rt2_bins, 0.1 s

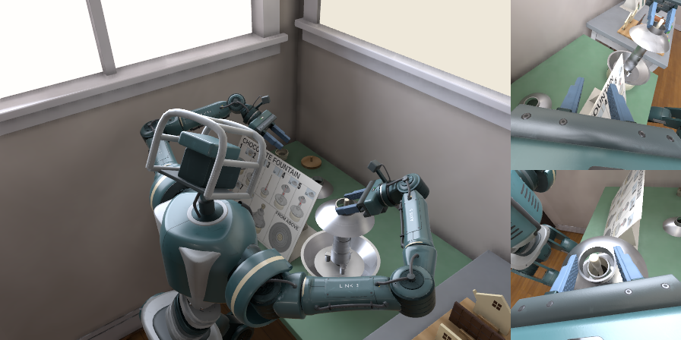R 413 -96 324, -35 74 -57, 90 44 1, 57. L 465 262 329, 35 -80 -49, -91 -41 0, 39. Base. Camera -336 -775 1167, 45 67 -59, 82 -57 -3

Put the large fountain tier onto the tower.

0 128 128 118 128 128 128 145 128 128 128 128 128 128 164 128 128 128
